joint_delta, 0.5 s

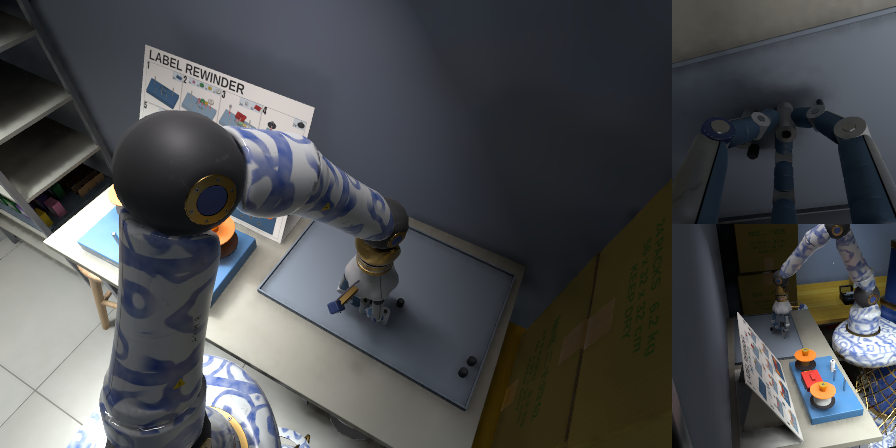R joints 14 21 -27 122 15 39 -75, 359 -230 42, 1 0 -100, 91 41 0, 12, tips 0 -13 146, 14 8 146, -11 6 146. Torso joints 505. Camera -12 -192 756, 61 5 -79, 12 -99 4

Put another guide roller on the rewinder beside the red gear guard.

R495490496497492512508488t500514493i482489489m518490489
